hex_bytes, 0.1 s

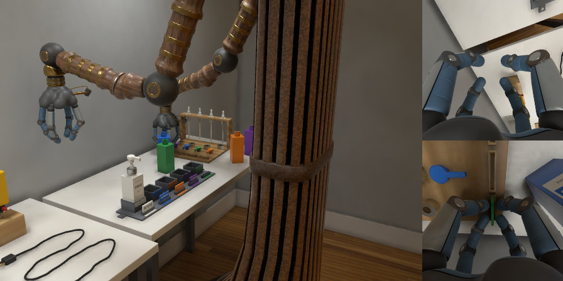R -224 652 1977, 0 100 0, -95 0 -30, 26, tips 0 -22 179, 23 0 179, 0 23 178, -23 0 179. L -528 417 1378, 0 100 0, 99 0 -10, 50, tips 0 35 178, 34 0 179, 0 -35 179, -35 0 179. Base. Camera 698, 0 30 95, 100 0 0

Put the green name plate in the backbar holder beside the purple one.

800800800800800800E658008418007AF8048008017CE80D8568087FF800800800800800800BD8800800800800800800800800800800800800800800800
